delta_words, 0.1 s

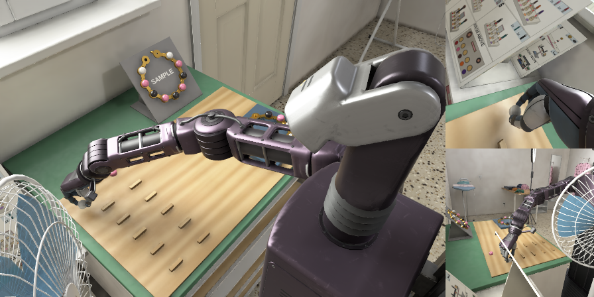R -365 744 538, 0 100 0, -99 0 16, 8, tips 13 25 104, 13 54 105, 5 37 57, -8 34 52, -17 33 47. Base. Camera 793, 0 71 70, 100 0 0

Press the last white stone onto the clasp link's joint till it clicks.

R right 33 up 13 away 14 ccw 4 close 8t501511497i501490497m500500499r500500498l500500498 B500500500
